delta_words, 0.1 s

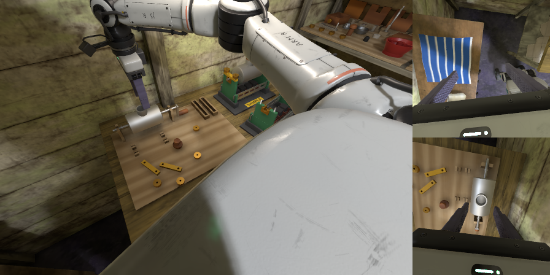R -223 368 483, -2 100 5, -52 -5 85, 66. L -561 233 -88, 0 100 0, 69 0 72, 128. Base. Head -46 50. Camera 528, 0 77 64, 100 0 0

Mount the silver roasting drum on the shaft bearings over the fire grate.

R left 4 down 33 near 2 tipaway 2 tipleft 2 open 28 L right 0 B500500500
